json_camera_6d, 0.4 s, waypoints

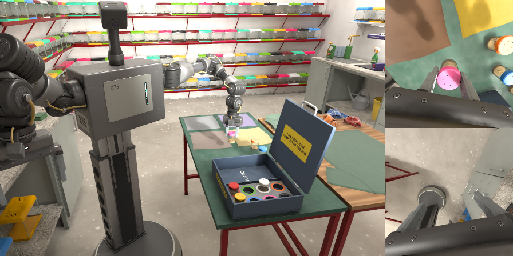R -354 131 578, 0 91 42, -73 29 -62, 110. L 237 42 1549, 1 91 42, 91 17 -38, 46. Base. Camera 799, 0 -91 -42
{"right": {"position": [-0.354, 0.131, 0.578], "rotation": [0.681, 0.305, -0.666, -0.732, 0.287, -0.618], "gripper": 0.110}, "left": {"position": [0.237, 0.042, 1.549], "rotation": [0.411, -0.383, 0.827, 0.911, 0.168, -0.376], "gripper": 0.046}, "base": [0.000, 0.000, 0.000]}

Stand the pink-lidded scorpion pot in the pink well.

{"right": {"position": [-0.354, 0.131, 0.578], "rotation": [0.681, 0.305, -0.666, -0.732, 0.287, -0.618], "gripper": 0.110}, "left": {"position": [0.244, 0.012, 1.502], "rotation": [0.454, -0.381, 0.806, 0.891, 0.189, -0.413], "gripper": 0.036}, "base": [0.000, 0.000, 0.000]}
